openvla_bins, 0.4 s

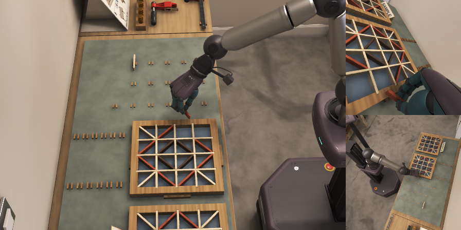R 36 -22 1560, -7 61 79, -79 44 -42, 1, tips 15 38 124, 23 55 125, 7 54 125, -11 43 56, -22 42 51. Base. Camera 1254, -2 -64 -77

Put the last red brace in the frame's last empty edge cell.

127 163 108 131 113 111 0 128 128 128 128 128 128 128 128 128 128 128 128 128 128 128 128 128 128
